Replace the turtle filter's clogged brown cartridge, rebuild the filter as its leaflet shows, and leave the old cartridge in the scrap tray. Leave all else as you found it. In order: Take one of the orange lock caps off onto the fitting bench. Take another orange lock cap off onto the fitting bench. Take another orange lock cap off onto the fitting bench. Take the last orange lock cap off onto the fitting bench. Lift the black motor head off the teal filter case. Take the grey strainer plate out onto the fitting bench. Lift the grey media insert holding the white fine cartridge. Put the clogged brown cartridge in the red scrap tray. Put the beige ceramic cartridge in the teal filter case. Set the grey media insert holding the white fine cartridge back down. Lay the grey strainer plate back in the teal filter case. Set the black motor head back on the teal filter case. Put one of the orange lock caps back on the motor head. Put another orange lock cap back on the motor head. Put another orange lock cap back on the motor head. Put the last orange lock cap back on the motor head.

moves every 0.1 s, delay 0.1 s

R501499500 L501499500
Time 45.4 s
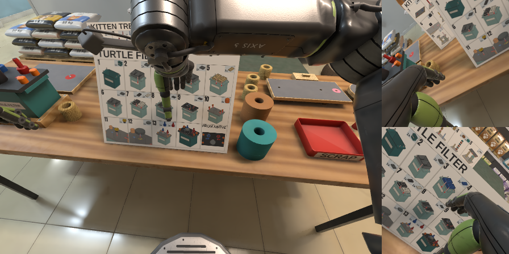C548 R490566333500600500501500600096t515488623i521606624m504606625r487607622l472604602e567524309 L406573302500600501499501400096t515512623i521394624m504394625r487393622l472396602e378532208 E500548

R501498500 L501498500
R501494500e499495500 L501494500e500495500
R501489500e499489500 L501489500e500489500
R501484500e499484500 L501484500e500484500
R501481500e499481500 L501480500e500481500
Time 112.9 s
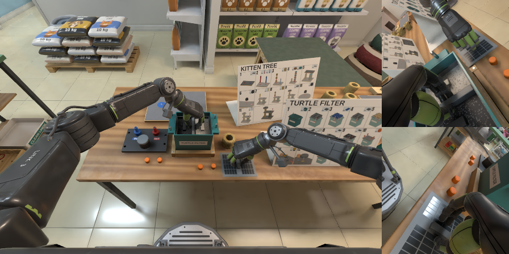C552 R555667330500600500400500496027t514526625i523567625m506568625r490541565l478539559e615584280 L504641361500600500400500500007t515465624i523443625m506443625r490460561l479461555e430583308 E500552

R498470498 L499468499
R499458498e510479498 L499457499r500499497l500500498
R499449499500499499500e511475498 L499448499
R498446500e509476499 L495447499500498500500
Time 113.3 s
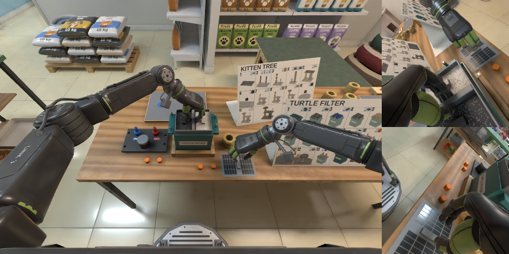C552 R554651330500600500400500496027t514526625i523567625m506568625r490540566l478539559e620576278 L504624361500600501400500500007t515465624i523443625m506443625r491460558l479461553e427575310 E500552

R492449503500501500500 L476462497500494500500t502481493r499499499l500499499
R485454507500503500500 L456480495499490500500
R483467508500509500500 L444494495499487500500e453496481
R484479507500515500500 L442498495500487500500r500499499l500499499e454497477
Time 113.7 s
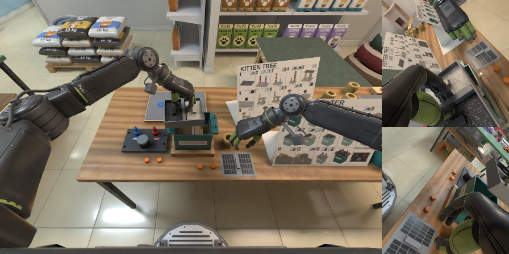C552 R550632332500600501400500502027t514526625i523567625m506568625r490540566l478539559e621569280 L488614360500600500401500487007t515465624i523443625m506443625r490459557l479460552e412570306 E500552

R486487507500518500500 L443500494500487500500e458499475
R485489508500518500500 L445500494500487500500e461498473
R483491508500518500500 L444500494500487500500e464496472
R482492509500519500500 L444500495499487500500
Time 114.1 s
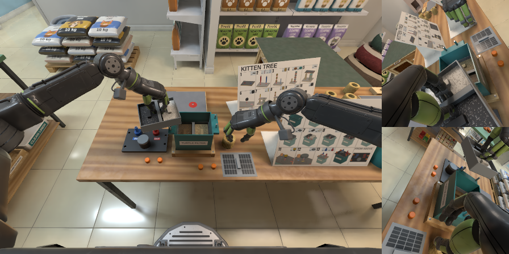C552 R544627336500600500404500528027t514526625i523567625m506568625r490540566l478539559e621567281 L464614358500600501405501468007t515465624i523443625m506443625r490458556l478459551e394569293 E500552

R480492510500519500500 L445500495499487500500
R479493511500519500500 L449500495500488500500
R479494511500518500500 L461499496500491501500
R479494510500518500500 L474498497500494501500
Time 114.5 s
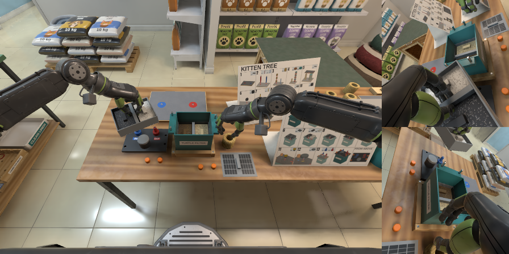C552 R535625341500600500415500553027t514526625i523567625m506568625r490540566l478539559e617566287 L443615356500600500412500452007t515465624i523443625m506443625r490458556l478459551e384568282 E500552

R480494511500519500500 L488498498
R480493511501519500500 L497498499500499500500
R480493511501519500500e480500519
R479494511500518500500 Lt501481493r500499499l500499500
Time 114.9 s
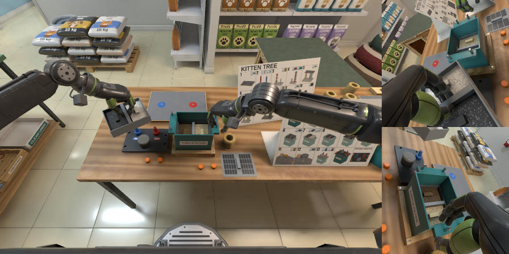C552 R526622346500600500433500574027t514526625i523567625m506568625r490540566l478539559e610567294 L440615356500600500414500449007t515465624i523443625m506443625r490458556l478459551e382568280 E500552

R479494511500518500500
R479493510501519500500
R480493510501519500500
R481494510501519500500
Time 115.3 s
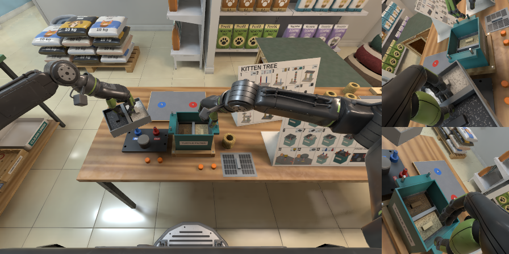C552 R517620352500600500456500590027t514526625i523567625m506568625r490540566l478539559e600568302 L440615356500600500414500449007t515465624i523443625m506443625r490457556l478458551e383568280 E500552

R482495510500518500500
R483496509500518500500
R485497508500518500500
R486498507501518500500e471500512
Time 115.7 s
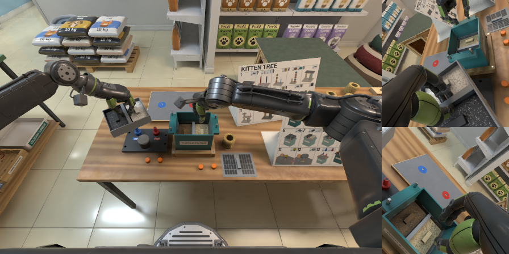C552 R510619356500600500478500598027t514526625i523567625m506568625r490540566l478539559e590569307 L440615356500600500414500450007t515465624i523443625m506443625r490457556l478458551e383568280 E500552

R486499507501516500500
R486501507500513500500
R488507506500508500500
R491511505
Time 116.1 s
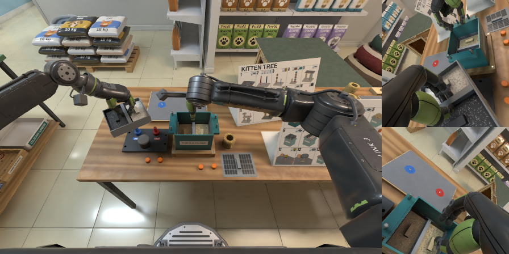C552 R504619359500600500500500600027t514526625i523567625m506568625r490540566l478539559e579570311 L440615356500600500414500450007t515465624i523443625m506443625r490457556l478458551e383568280 E500552

R496508502
R500502500
L502498498
hold
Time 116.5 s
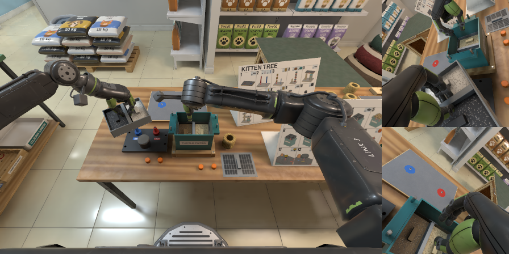C552 R502623360500600500501500600027t514526625i523567625m506568625r490540566l478539559e575572312 L440615356500600500414500450007t515465624i523443625m506443625r490457556l478458551e383568280 E500552

hold
hold
hold
R503498499 L502498499
hold
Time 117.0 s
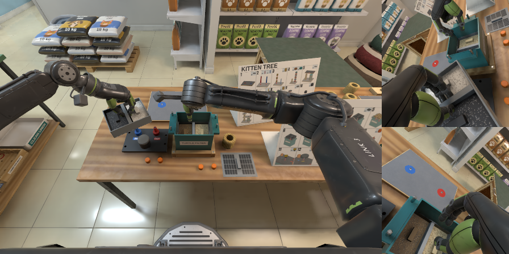C552 R502622360500600500501500600027t514526625i523567625m506568625r490540566l478539559e576572312 L440615356500600500414500449007t515465624i523443625m506443625r490457556l478458551e383568280 E500552

hold
hold
Lt500481493
Rt500497501i500505502m500497498
Rt500486502i498517503m499485488
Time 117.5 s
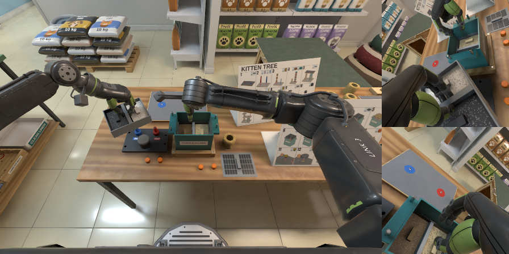C552 R502622360500600500501500600027t514526625i523567625m506567625r490540566l478539559e576572312 L441615356500600500414500450007t514465624i523443625m506443625r490457556l478458551e383568280 E500552

Rt500473501i496529501m499477470
Rt501468498i495531497m500481459
Rt501475496i494522495m501493467
Rm501498483
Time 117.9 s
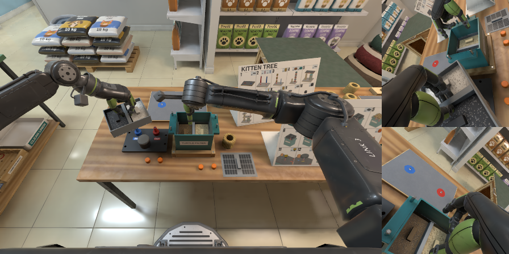C552 R502622360500600500501500600054t514501626i520595627m505545596r490540566l478539559e576572312 L441615356500600500414500450007t514465624i523443625m506443625r490457556l478458551e383568280 E500552

Rm500498493
Ri499501500m500499495
hold
hold
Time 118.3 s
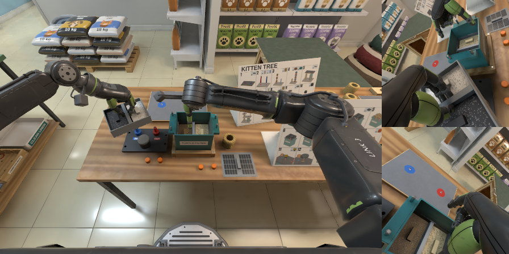C552 R502622360500600500501500600072t515488623i516606623m506543577r490540566l478539559e576572312 L441615356500600500414500450007t514465624i523443625m506443625r490457556l478458551e383568280 E500552

R493500499t500504501i500497501
R486501499t500517502i500488502
R487502499
R493503499t500513500i500486500
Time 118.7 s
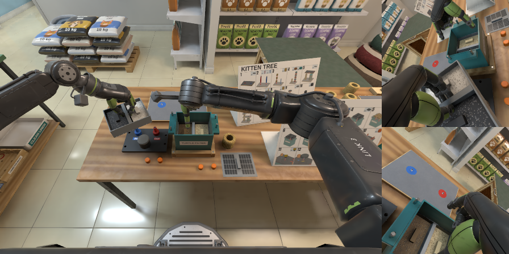C552 R498623360500600500501500600059t515497625i516598625m506543575r490540566l478539559e571572312 L441615356500600500414500450007t514465624i523443625m506443625r490457556l478458551e383568280 E500552

R497503499t500510500i500489500
R499503499t500512500i500489500
R500503499t500507500i500489500
R500504498t500504500i500495500
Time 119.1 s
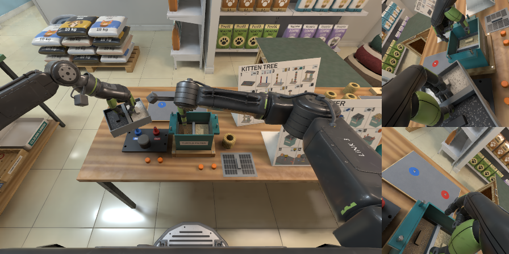C552 R497625361500600500501500600036t515512625i516584626m506543575r490540566l478539559e570573312 L441615356500600500414500449007t514465624i523443625m506443625r490457556l478458551e383568280 E500552

R500504498t500502500i500495500
R501503499i499498500
R501503499t500498500i499500500
R501503499t500505499i500494499m500500499
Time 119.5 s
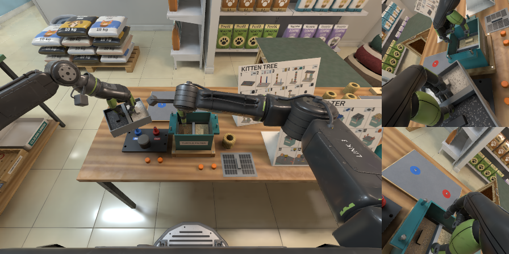C552 R497627360500600500501500600031t515515625i515578626m506543575r490540566l478539559e570574312 L441615356500600500414500450007t514465624i523443625m506443625r490457556l478458551e383568280 E500552

R501503499t500500499i500499500
R501504499t500508499i501492499m500500499r500500499
R501504499t500499500i500502500r500500501e500499500
R501504498
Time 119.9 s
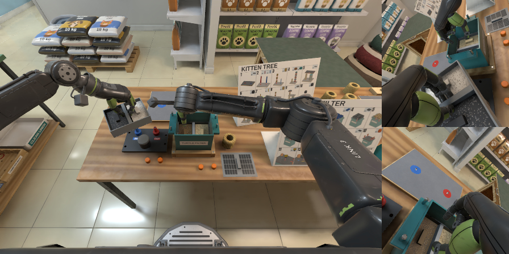C552 R496629361500600500501500600025t515518624i516573625m506543574r490540565l478539559e570575312 L441615356500600500414500450007t514465624i523443625m506443625r490457556l478458551e383568280 E500552

R501504499m500500501r500500501
R501508499
R501515499
R501522498
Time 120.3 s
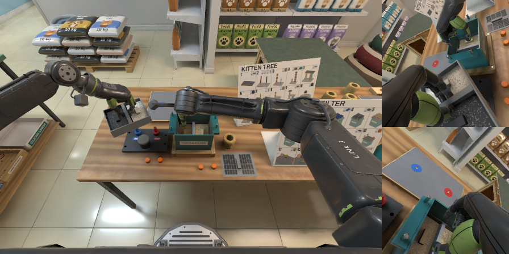C552 R497631361500600500501500600029t515516624i515577625m506543574r490540566l478539559e570576312 L441615356500600500414500450007t514465624i523443625m506443625r490457556l478458551e383568280 E500552

R501526499
R501527499
R501525499
R501523499e495509497
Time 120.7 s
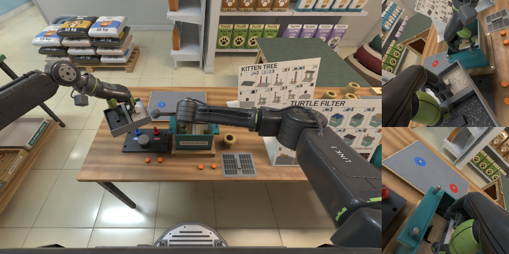C552 R497644361500600500501500600029t515516624i515577625m506543575r490540566l478539559e568583309 L441615356500600500414500450007t514465624i523443625m506443625r490457556l478458551e383568280 E500552

R501518499
R501512499
R501506498
hold
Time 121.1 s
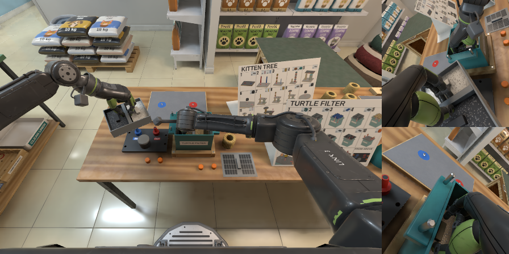C552 R497651361500600500501500600029t515516624i515577625m506543575r490540566l478539559e567586308 L441615356500600500414500450007t514465624i523443625m506443625r490457556l478458551e383568280 E500552

hold
hold
Rt500506500i500496500
hold
Ri500496500
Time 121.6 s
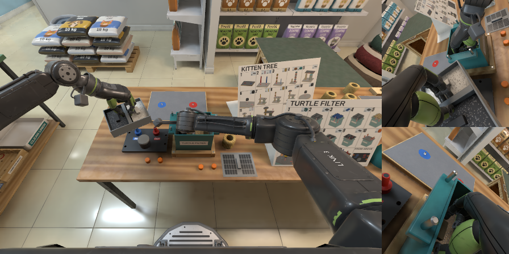C552 R497651360500600500501500600028t515517624i515576625m506543575r490540566l478539559e567586308 L441615356500600500414500450007t514465624i523443625m506443625r490457556l478458551e383568280 E500552

Rt500504500i500496500
Rt500503500i500496500
Rt500503500
R501499499t500502500i500498500
Rt501509498i501491498m500500498r500500498l501500499
Rt501517496i502484496m500500497r500500497l501500497
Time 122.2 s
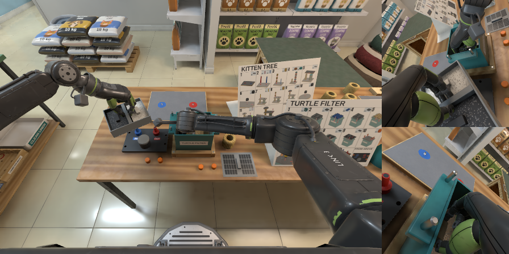C552 R497651360500600500501500600020t515523624i515571625m506543574r490540566l478539559e567586309 L441615356500600500414500450007t514465624i523443625m506443625r490457556l478458551e383568280 E500552

Rt501519495i502481495m500500497
Rt501519495i502481495m500500497r500500497
Rt501519495m500500497r500500497l501501497
Rm500500497
Rm500500497r500500497
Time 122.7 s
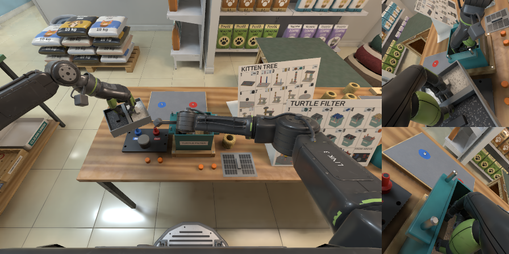C552 R497651360500600500501500600017t515524624i515570625m506543570r490540562l479539556e567586308 L441615356500600500414500450007t514465624i523443625m506443625r490457556l478458551e383568280 E500552

Rm500500497r500501497l500500498
R501495499 L501494499
R501489499m500500497r500501497l500501498 L501486499
R501482499 L501475498
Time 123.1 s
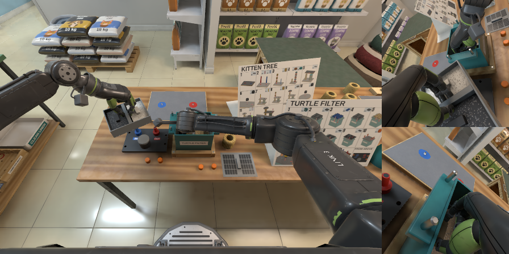C552 R497651360500600500501500600017t515524624i515570625m506543566r490541559l479540553e567585309 L441614356500600500414500450007t514465624i523443625m506443625r490457556l478458551e383567280 E500552

R501476499 L501465498
R501468499m500501498r500501499l500501499 L501459499e501485505
R501462499 L501458499e501483505
R502458499e503478507 L501463499
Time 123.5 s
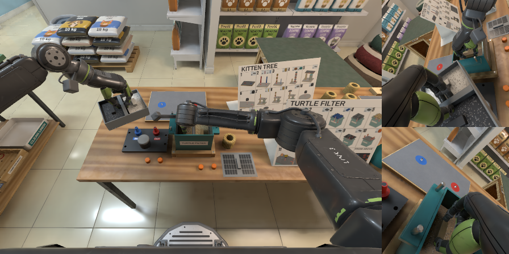C552 R497642360500600500501500600017t515524624i515570625m506544564r490541557l479541551e569581310 L441602355501600500414501450007t514465624i523443625m506443625r490457556l478458551e383563280 E500552

R501454499m500501499r499501499e503475507 L501473499
R501453499e502476506 L501483499
R502454499e501478505
R505457499e502478504
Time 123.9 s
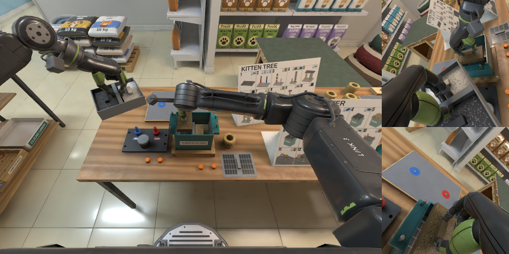C552 R497623360500600500501500600018t515524624i515570625m506545562r490542556l478542551e570572313 L441590356501600500414501450007t514465624i523443625m506443625r490457556l478458551e383558282 E500552

R509462498 L502498499500500501500
R515468497
R521473497
R527479497
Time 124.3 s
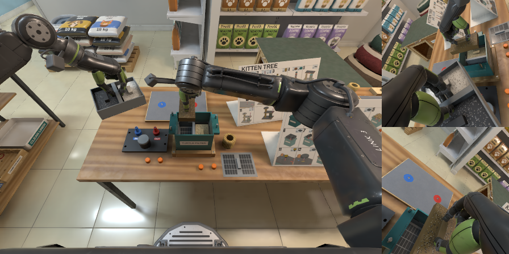C552 R501606360500600500501500600018t515524624i515570625m506545562r490542556l478542551e576563313 L441590356500600500414500450007t514465624i523443625m506443625r490457556l478458551e383558282 E500552

R533484496 L501498498
R539489496
R544493496e536494486
R546495495
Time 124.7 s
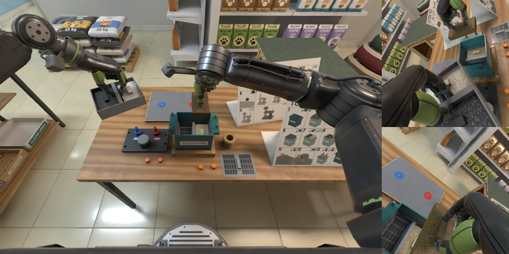C552 R516600359500600500501500600018t515524624i515570625m506545562r490542556l478542551e590560308 L441590355500600500414500450007t514465624i523443625m506443625r490457556l478458551e383558282 E500552

R546495495
R546496495
R546496495
R547496495
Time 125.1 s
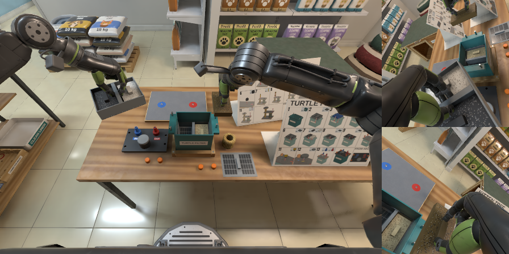C552 R532599357500600501501499600018t515524624i515570625m506545562r490542556l478542551e602560301 L440590355500600500414500450007t514465624i523443625m506443625r490457556l478458551e383558282 E500552

R547496495
R546496494e529495471
R546495495
R546495495
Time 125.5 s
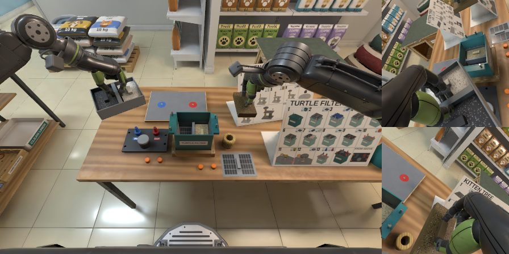C552 R555597355500600500501500600018t515524624i515570625m506545562r490542556l478542551e619559286 L440590356500600500414500450007t514465624i523443625m506443625r490457556l478458551e383558282 E500552

R546496495
R546496495
R546496495
R545495495
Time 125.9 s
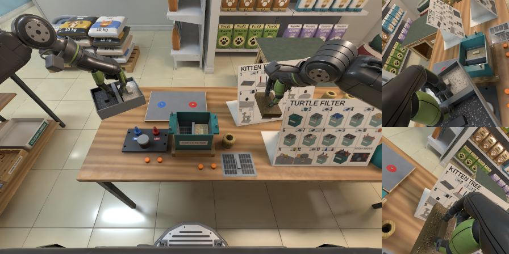C552 R574596354500600500501500600018t515524624i515570625m506545562r490542556l478542551e628558272 L440590356500600500414500450007t514465624i523443625m506443625r490457556l478458551e383558282 E500552

R545496495
R545496495
R546495495
R546495495
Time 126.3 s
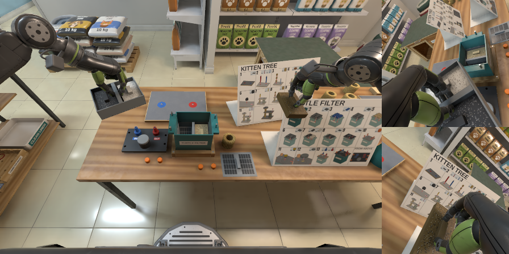C552 R594595352500600500501500600018t515524624i515570625m506545562r490542556l478542551e632557260 L440590356500600500414500450007t514465624i523443625m506443625r490457556l478458551e383558282 E500552

R545495495
R545495495
R545495495
R545496495500500500500
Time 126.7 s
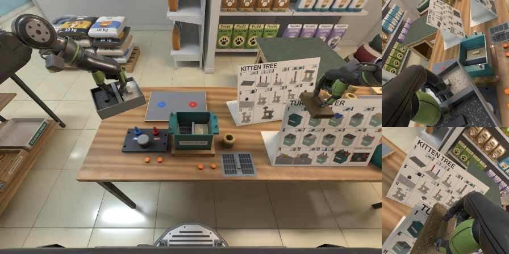C552 R614593350500600500501500600018t515524624i515570625m506545562r490542556l478542551e634555252 L440590356500600500414500450007t514465624i523443625m506443625r490457556l478458551e382558282 E500552

R545495496
R543495496
R541496495
R536496495
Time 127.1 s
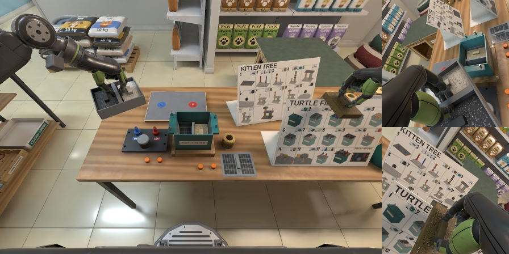C552 R633592349500600500501500600018t515524624i515570625m506545562r490542556l478542551e635555250 L440590356500600500414500450007t514465624i523443625m506443625r490457556l478458551e382558282 E500552

R530496496
R523496497
R516497497
R509497498
